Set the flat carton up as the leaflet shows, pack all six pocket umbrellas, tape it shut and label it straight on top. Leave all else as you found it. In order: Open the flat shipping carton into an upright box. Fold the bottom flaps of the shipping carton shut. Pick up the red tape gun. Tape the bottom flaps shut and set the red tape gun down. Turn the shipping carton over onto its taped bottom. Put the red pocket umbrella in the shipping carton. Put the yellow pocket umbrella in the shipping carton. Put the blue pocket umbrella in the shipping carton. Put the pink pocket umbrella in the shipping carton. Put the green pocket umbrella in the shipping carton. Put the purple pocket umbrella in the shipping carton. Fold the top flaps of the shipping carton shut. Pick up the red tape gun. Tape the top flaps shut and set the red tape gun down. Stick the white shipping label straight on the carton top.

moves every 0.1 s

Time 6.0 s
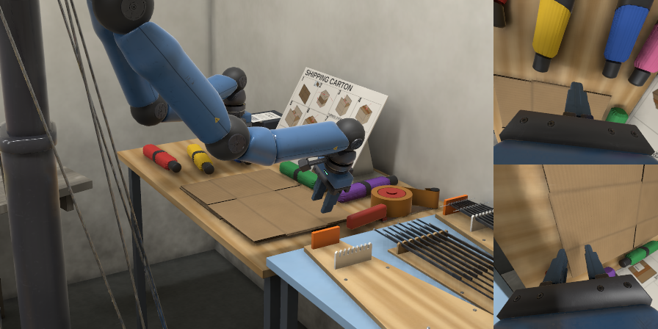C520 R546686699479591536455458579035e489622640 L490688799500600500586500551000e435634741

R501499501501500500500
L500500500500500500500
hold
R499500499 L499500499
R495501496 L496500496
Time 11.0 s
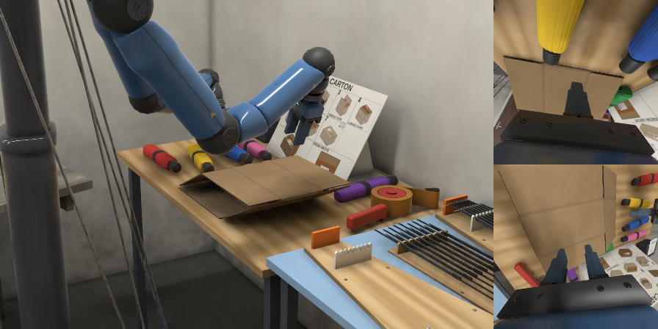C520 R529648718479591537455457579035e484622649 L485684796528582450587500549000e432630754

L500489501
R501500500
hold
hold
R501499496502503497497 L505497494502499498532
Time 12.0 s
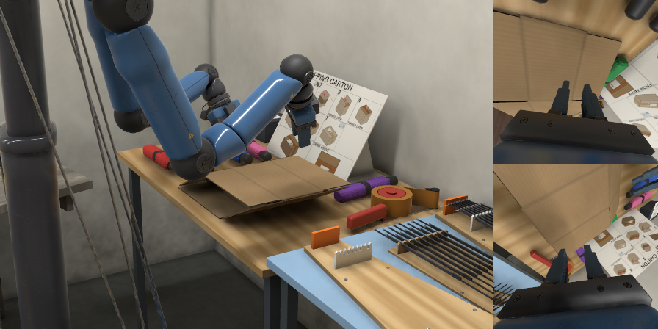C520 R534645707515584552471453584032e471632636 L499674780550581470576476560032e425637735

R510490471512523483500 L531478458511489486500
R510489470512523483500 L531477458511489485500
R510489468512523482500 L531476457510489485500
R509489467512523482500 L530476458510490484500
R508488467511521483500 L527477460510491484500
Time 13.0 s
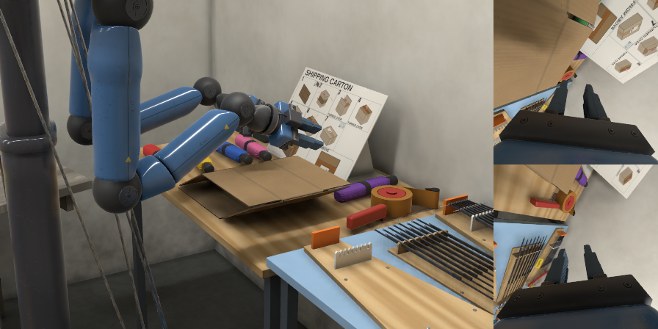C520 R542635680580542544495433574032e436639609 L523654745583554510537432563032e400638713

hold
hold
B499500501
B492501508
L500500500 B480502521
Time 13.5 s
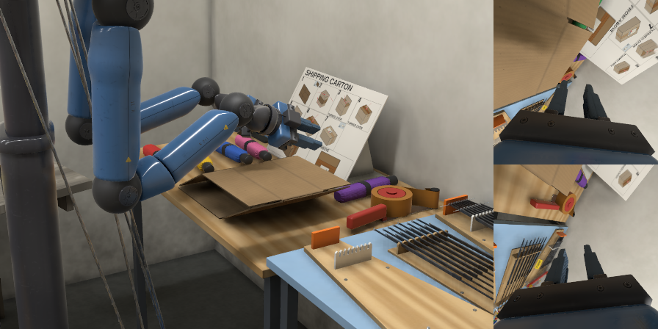C520 R540636682579542545493433574032e435639609 L520655747583554511536432563032e398638713

B467503537
B456503549
B447503558
B441503564
B440503566
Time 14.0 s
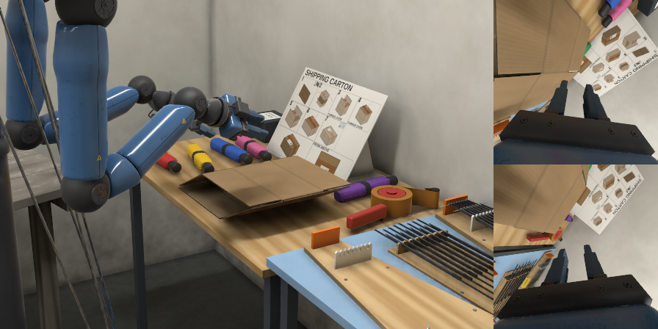C520 R505635702568542560478433571032e420639609 L471655761579554528522432570032e364638704

B443503564
B449502558
B457502550
B468502538
B480502523
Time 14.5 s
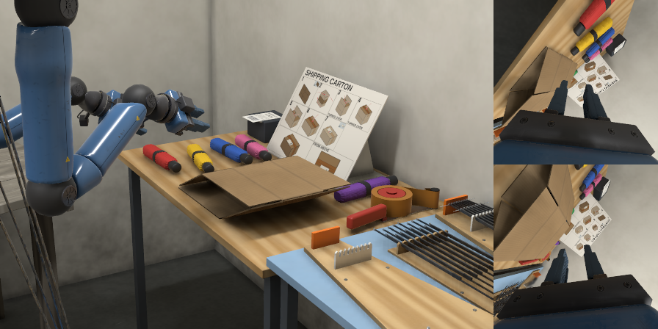C520 R472635712556541572465433566032e405639605 L429654765573554542508431572032e330638686

hold
hold
hold
hold
hold
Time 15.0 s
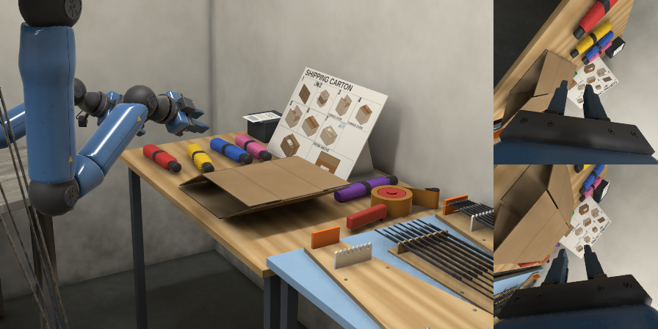C520 R472636714555542572464433566032e404639605 L428655766572554543508432573032e328638685

hold
hold
hold
hold
hold
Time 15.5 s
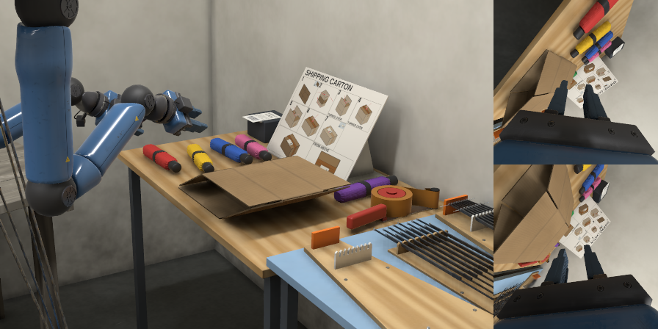C520 R471635714555542572464433565032e403639605 L427655765572554543508432573032e328638685

R500500500 L500500500
R499502499e500503500 L499502499e500503500
R499507499e500508500 L499507499e500508500
R500513500e500514500 L500513500e500514500
R501518501e500518500 L501518501e500518500
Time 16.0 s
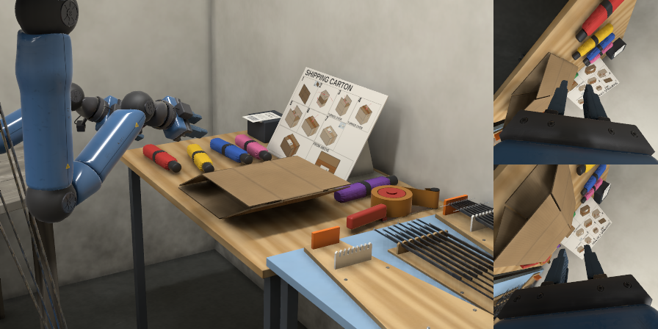C520 R471640713555542573464433565032e403642605 L427659765572554543508432572032e328641685

R501522501e500520499 L500522501e500520500
R500525500e499520498 L500525500e499520499
R499523499e499520499 L500523499e499520499
R499521499e500520499 L500521499e500520500
R500520500e500520500 L500520500e500520500
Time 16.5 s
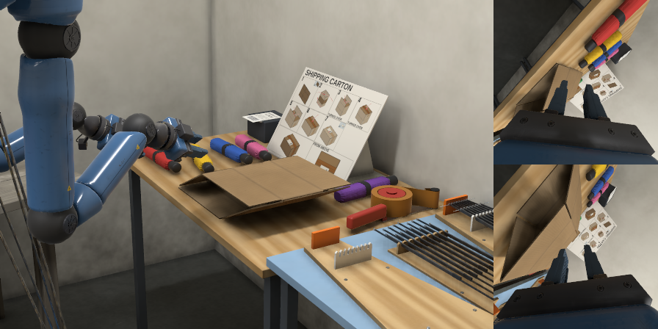C520 R471653713555542572464433565032e403653604 L427672765572554543508432572032e328653685

R500518500e500520501 L500519500e500520500
R500519500e500520501 L500519500e500520500
R500520500e500520500 L500520500e500520500
R500519500e500520500 L499519500e500520500
R500519500e500520500 L499519500e500520500
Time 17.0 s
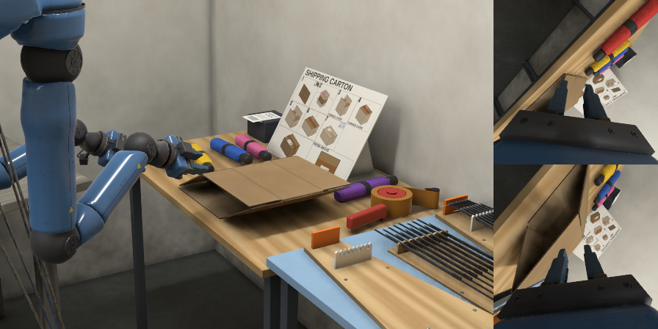C520 R471663713555542573464433565032e403665604 L427682765572554543508432572032e328664685

R500520500e500520500 L500520500e500520500
R500519500e500520500 L500519500e500520500
R500519500e500520500 L500518500e500520500
R500520500e500520500 L500520500e500520500
R500519500e500520500 L500520500e500520500
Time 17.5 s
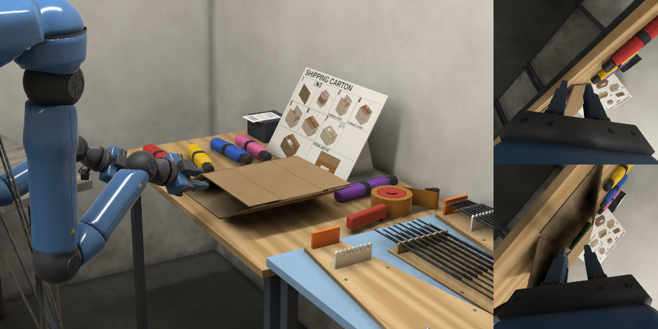C520 R471675713555542573464433565032e403676604 L427695765572554543508432573032e328675685

R500518500e500520500 L500519500e500520500
R500519500e500520500 L500519500e500520500
R500520500e500520500 L500520500e500520500
R500519500e500520500 L500518500e500520500
R500515500e501520502 L500514500e501520501
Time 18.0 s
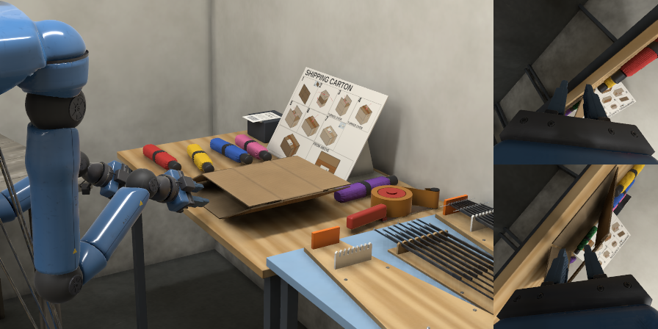C520 R471685713555542573464433565032e403687604 L427705765572554543508432572032e328686685

R500509500e501516502 L500509500e501516501
R500504500 L500504500
hold
hold
hold
hold
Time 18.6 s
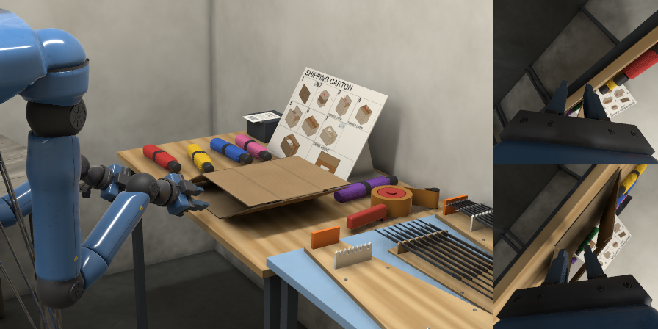C520 R471688714555542573464433565032e404691605 L427707765572554543508432572032e328690685

R502500497502502499500 L505496496502499498500
R506500492506505498500 L511489491505498496500
R510500485510509497500 L519480484508497493500
R514500480513512497500 L527473478512496489500
R517500477515512496500 L531472476513497487500
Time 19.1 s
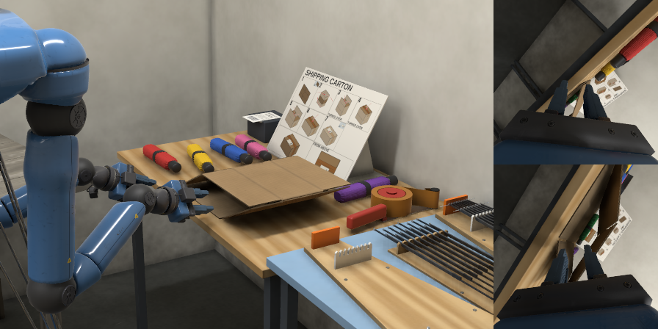C520 R475688708565529570470426560032e400690599 L435699759575540553496423563032e324690686

R518502476516512496500 L533474477513498487500
R517505477515511497500 L534479479513498488500
R516507478513509498500 L532484481512499489500
R513507482510506499500 L525490486509500491500
R508505488506504499500 L517495491506500494500
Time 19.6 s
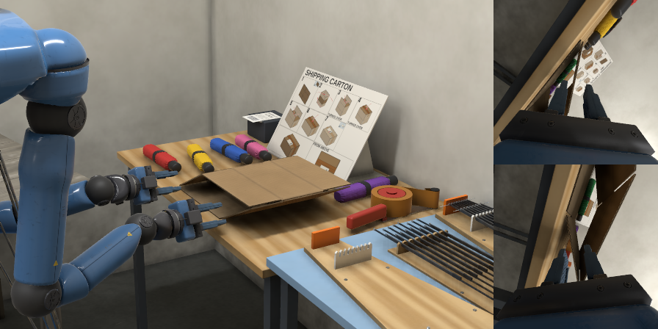C520 R484690696578509562475414544032e394688592 L452688748579511561477413544032e329691693

R504502494503502499500 L508498496
R501501498501501500500 L502500499501500499500
R500500500
L499500501
hold
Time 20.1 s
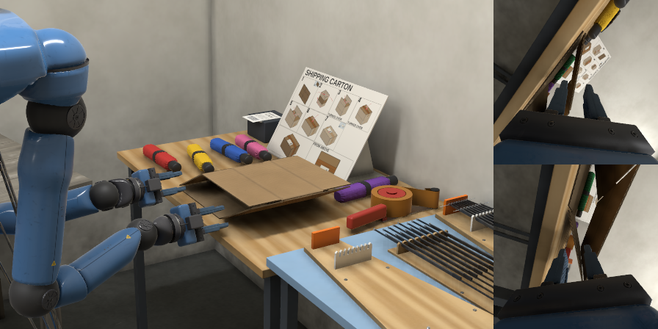C520 R485691694579507560476413542032e394688592 L455688747579507561475413542032e330691693

hold
R503499502 L503500502
R507500504 L507501504
R513501507 L512501508
R519501511 L517501512499500500500
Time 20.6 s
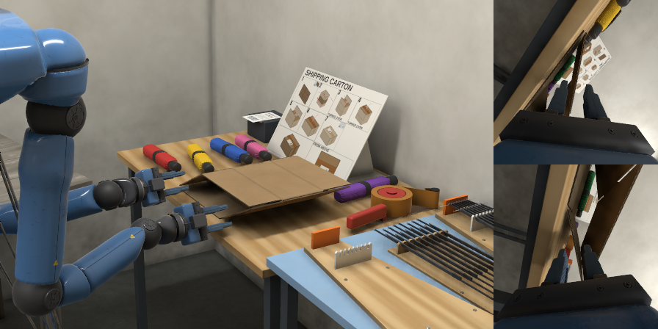C520 R487691695579507561475413542032e395689595 L457688748579507561475413542032e334691694

R522501512499500500500 L520502514
R521501513 L520502515
R518501512 L517502513
R515501511500500499468 L515501511500500500468
R510501508 L510501508
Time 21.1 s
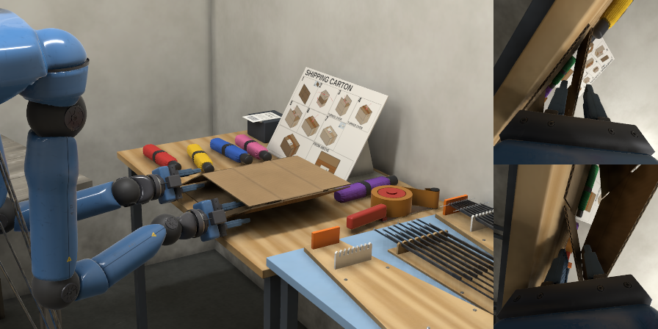C520 R499692703579507560475413543032e402691606 L468689756579507561475413543032e345691697

R506500505 L506500505
R507500505 L504501502
R506499505501499499500
hold
hold
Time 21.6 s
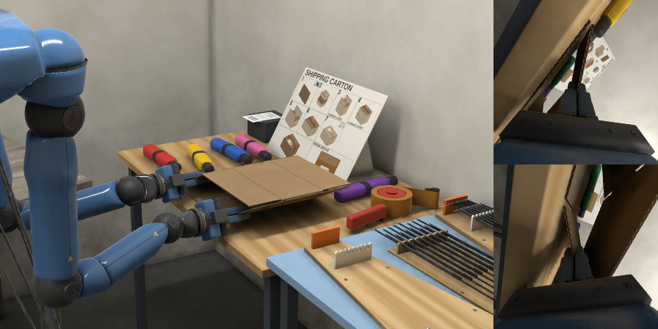C520 R500692703580509560476413544007e402691606 L469689757579507561475413542007e347691698

hold
hold
R506499505
hold
L502503503
L503503503
L502503503499500500500
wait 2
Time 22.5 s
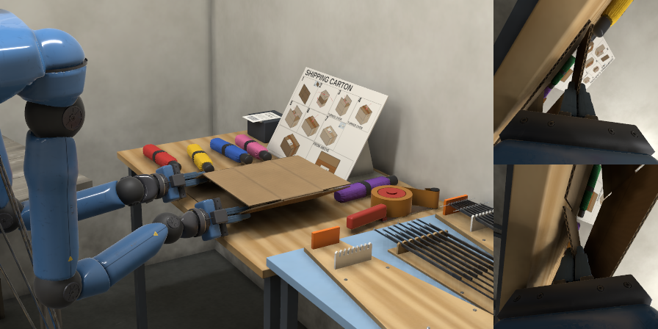C520 R500692703580509560476413544007e402691606 L469689757579506561475413542007e347691698

hold
R506496505 L501500502
R506492505e503494504 L501496502e500493500
R506486505e503487504 L501490502e500487500
R505481504e503483504 L501485501e500483500
R504478502e502481503 L500481500e500481500
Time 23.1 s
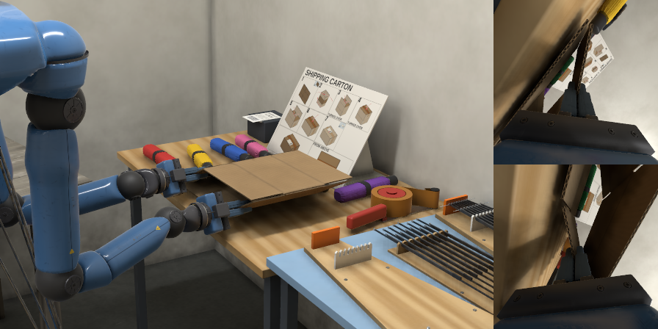C520 R501687705579508561475413543007e403687607 L470685758579507561475413543007e347686698

R501476500e501480501 L499477500e500480500
R500472499e500480500 L499474499e500480500
R500474499e500480500 L499475499e500480500
R501478499e500480500 L500478500e500480500
R501480499e500480500 L500481500e499480500
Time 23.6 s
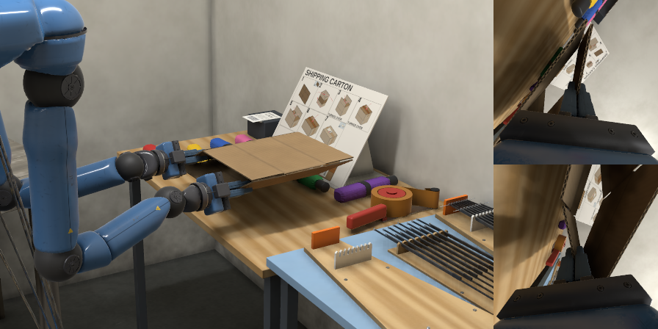C520 R501674704579507561475413543007e403675607 L470672758579507561475413543007e348675698

R501479499e500480500 L500480500e499480500
R500479499e500480500 L499480500e499480500
R500480499e500480500 L499480500e499480500
R501479500e500480500 L499479500e499480500
R501480500e500480500 L499480500e500480500
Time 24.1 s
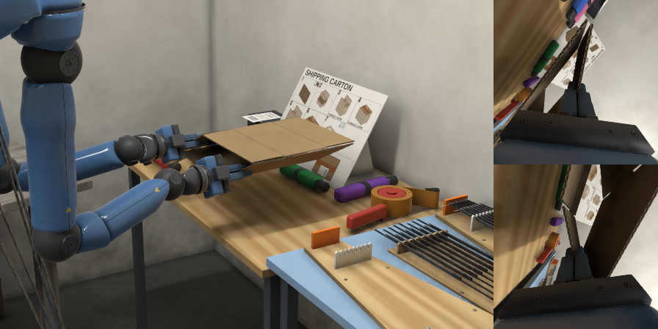C520 R501663704579507561475413543007e403664607 L470661758579507561475413543007e348664698

R501479499e500480500 L500479500e500480500
R501479499e500480500 L500480499e500480500
R500478499e500480500 L499479499e500480500
R500479499e500480500 L499480500e499480500
R501480500e500480500 L500481500e500480500
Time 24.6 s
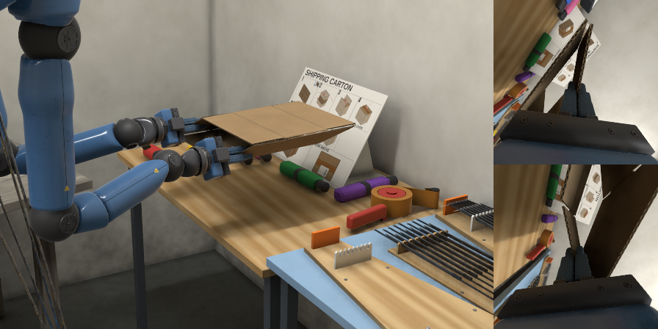C520 R501652704579507561475413543007e403653607 L470649758579507561475413543007e347652698

R501480500e500480501 L500480500e500480500
R501478499e500480500 L500479500e500480500
R500478499e500480500 L499479499e499480500
R500479499e500480500 L499479500e499480500
R500479499e500480500 L499480500e500480500
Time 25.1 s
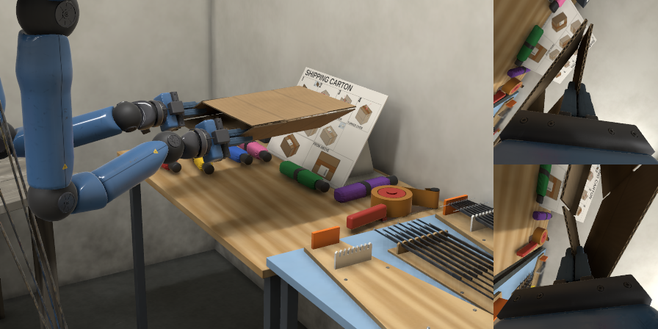C520 R501640704579507561475413543007e403641607 L470638758579507561475413543007e348641698

R501479500e500480501 L500480500e500480500
R501479500e500480501 L500480500e500480500
R501479499e500480500 L500479500e499480500
R500480499e500480500 L499480499e499480500
R500480499e500480500 L499480499e499480500
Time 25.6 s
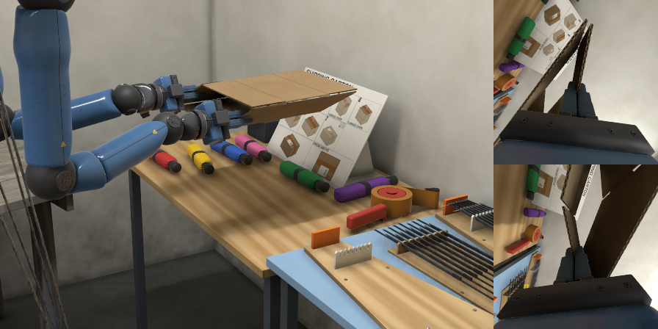C520 R501630704579507561475413543007e403630607 L470628758579507561475413543007e348630698

R500481500e500480500 L499482500e499480500
R501484500e500480500 L500485500e499480500
R501489500501501500500e500485500 L500489500e499485500
R501493499e500493500 L500494500e499493500
L499498500
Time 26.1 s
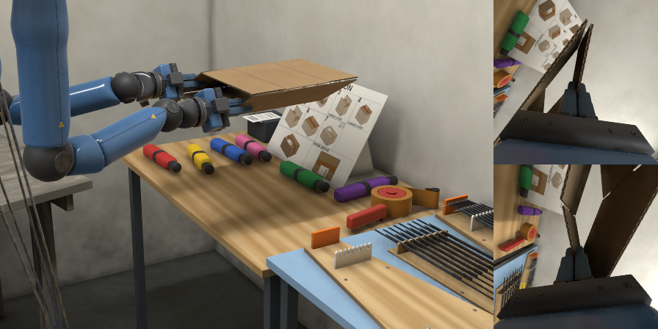C520 R501622704579507561475413543007e403621607 L470620758579507561475413543007e347621698

hold
hold
hold
R501499499497500499500 L500498499497500499500
R503499498492500498500 L501498499492499498500
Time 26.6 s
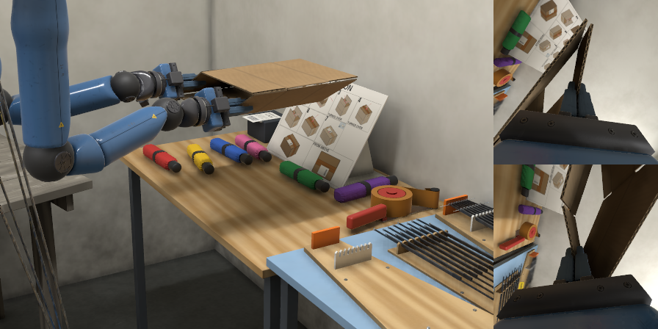C520 R501622704579509561474415546007e403621607 L470620758579509561474415546007e347621698

R505499497485500497500 L503498499485499496500
R507500496479499495500 L505498499479498495500
R508501495476498495500 L505498499475497495500
R508501495474498495500 L505498498474497495500
R507500495474497494500 L505499498474496495500
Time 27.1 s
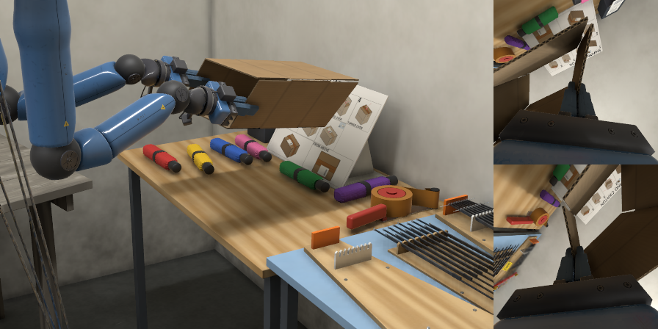C520 R505623702578528556465445576007e406622610 L473620757578528557465445576007e352621700

R507500494474495494500 L506498498474495494500
R507500494474494494500 L505500498474494495500
R507500494475494495500 L505499498475493495500
R507500494475493495500 L506500498475492495500
R508500495475491494500 L506499498475491495500
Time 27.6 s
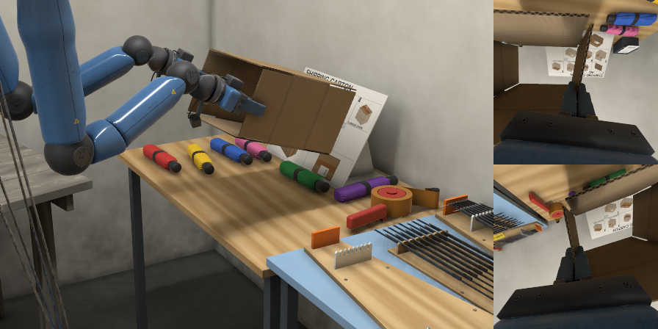C520 R508624699575545548452486587007e411622616 L476620756575545549452486587007e360619703

R508499495476490495500 L505500498475490495500
R508499495476489495500 L505501497475489495500
R508499495476489495500 L505500497476488495500
R508499496476488495500 L505500497476488496500
R509499496477486495500 L505501497477487496500
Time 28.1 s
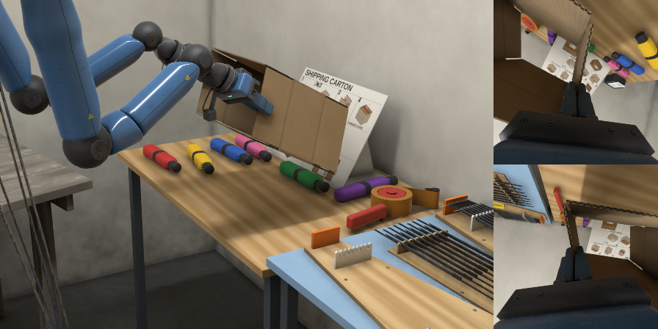C520 R514623697569561538434533568007e419620623 L479621755569561539434532567007e368616706

R510499496478485496500 L505501496478486496500
R510499496478484496500 L505501496478485496500
R510499496479484497500 L505501495478484497500
R513500497481485502500 L506501493480485502500
R517500497482487507500 L508503491482488507500
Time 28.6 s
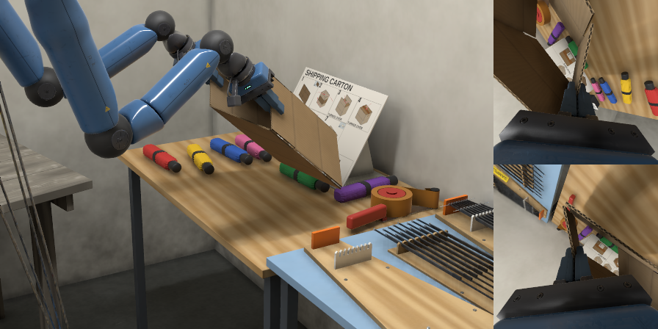C520 R519624695562572531422553532007e429617630 L481622752561573531421553532007e377612709

R522501497484490512500 L509503487483491512500
R524502497485493516500 L509501485485494516500
R523498499488500518500 L507497483488500518500
R521494502491507519500 L504493482491507518500
R518493506492513517500 L499493482492514517500
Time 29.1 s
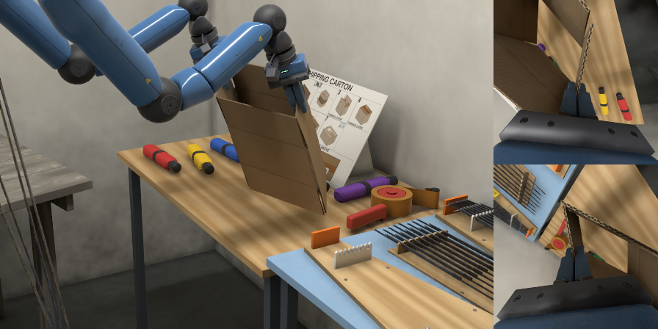C520 R533623694531595511406528519007e453603645 L485622743530595511406527519007e396599714

R515495509491516515500 L496496481490517515500
R511503513489515511500 L494504481489515512500
R509510516488512506500 L493511482488512509500
R505516517487506501500 L491516479489506505500
R502520516488498494500 L488519474490498502500
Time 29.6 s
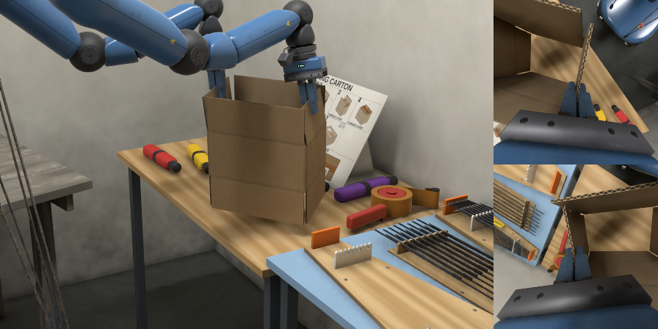C520 R539628702517597483408522533007e467581660 L481627731510598486407515533007e403592716

R498521514491492489500 L488519473493492500500
R495517511494489487500 L489514475497489498500
R494513506497490487500 L491510481499491498500
R494512503498494489500 L495508490500495498500
R496510502498497491500 L499506497499498499500
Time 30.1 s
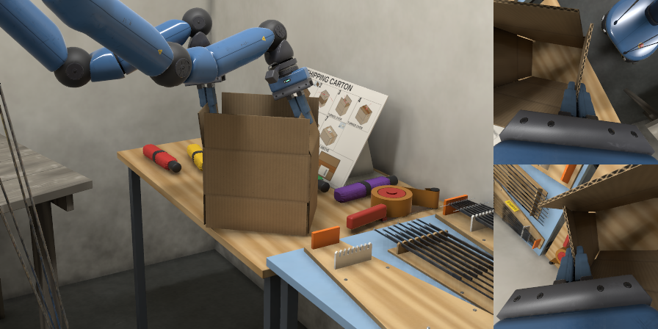C520 R537636706540589479412543518007e458588662 L476635721513598484403516519007e395600711

R498509501498499492500 L501506500
R499507502499499494500 L502504501500500499500
R499505501500499497500 L501502501
R499505499501500498500 L500501500
hold
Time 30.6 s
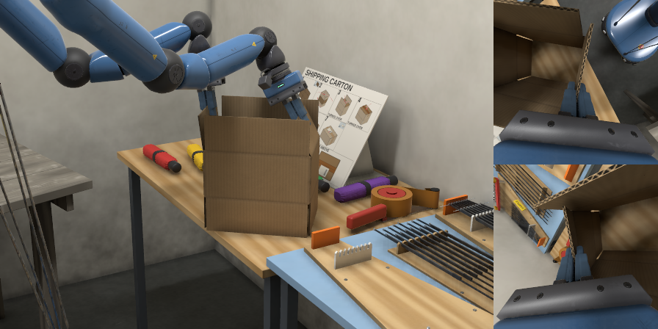C520 R536637706546586477415550517007e454591662 L476637722513598483403516519007e395601711

hold
hold
hold
L502501500500499499540
L502501500501499499540
L501500500501500499540
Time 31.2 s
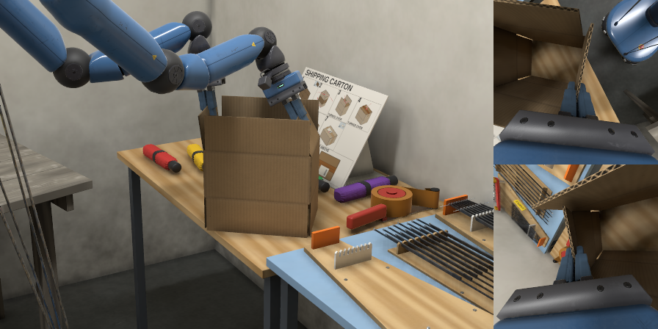C520 R536637706546586477415550517007e454592662 L476637722514598483403517519014e395601711

L501501500500500499540
L501501500500500500539
hold
hold
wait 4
L501499501
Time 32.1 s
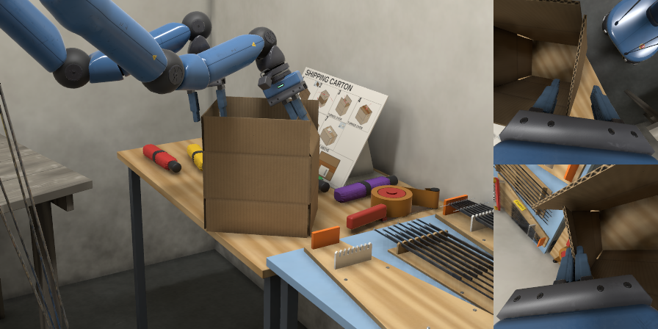C520 R536637706546586477415550517007e454592662 L477637722514598483403517519060e395601711

L502497502500500499500
L505492506499500497500
L507486510499500496500
L507477514499501494500
L506472515500502491480
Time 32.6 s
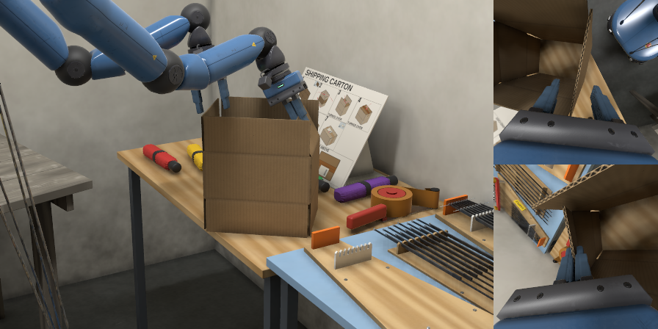C520 R536637706546586477415550517007e454592662 L479630726520596482405524519060e395600713

L501474512503507489500
L496481507507513488500
L492491502511518487500
L490498499514521486500
L489503496516522485500
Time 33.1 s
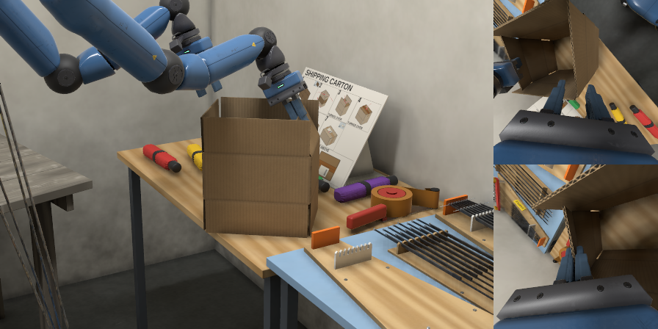C520 R536637706546586477415550517007e454592662 L476621729537592487419539544040e387606712

L488505494516523485500
L487506494516523486500
L488507493516523486500
L488508492516523486500
L488509492516523486500
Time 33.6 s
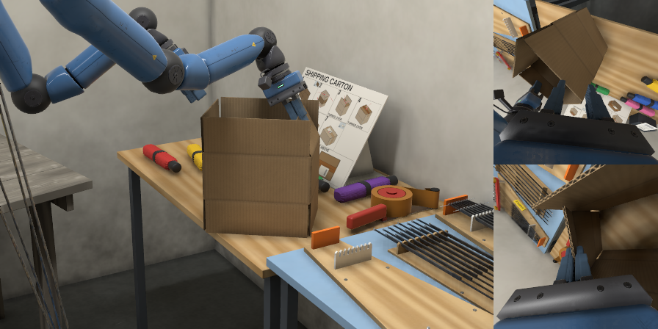C520 R536637706546586477415550517007e454592662 L468624725560580493464534587040e367616706

L488510491517522486500
L488510490517522486500
L489510490516521487500
L490510491515519488500
L492508493512515491500
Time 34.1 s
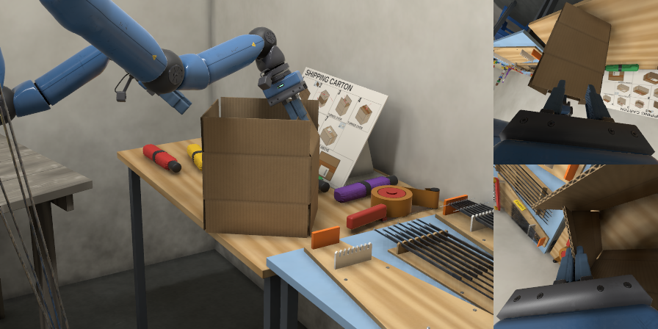C520 R536637706546586477415550517007e454592662 L462629720574566489505511599040e349621699

L495505495508510494500
hold
L501501500501501499500
hold
hold
